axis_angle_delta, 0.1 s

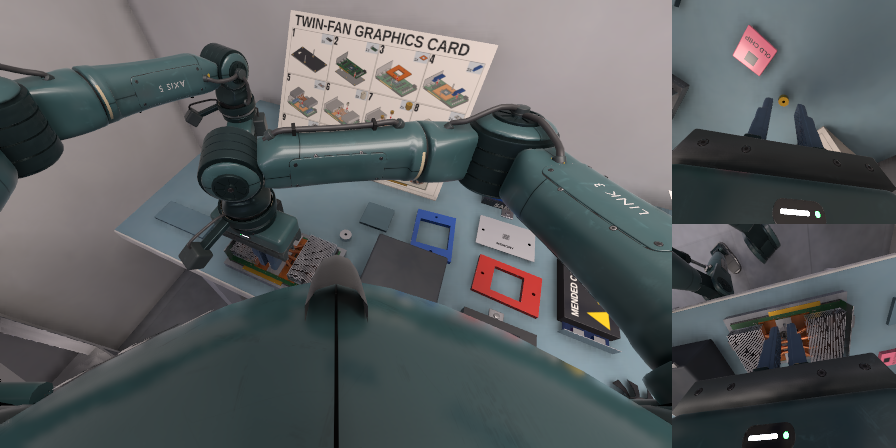R 320 110 67, 0 0 -100, 41 91 0, 11. L 590 188 42, 0 -1 -100, 99 10 0, 32. Base. Head 0 54. Camera 102 0 474, 58 0 -81, 0 -100 0

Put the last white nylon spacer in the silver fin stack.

right position: 0.0 0.0 -0.6; rotation: 0.64 -0.22 -0.74 0.1; gripper: 0.8
left position: 0.0 0.0 0.0
base: 0.0 0.0 0.0
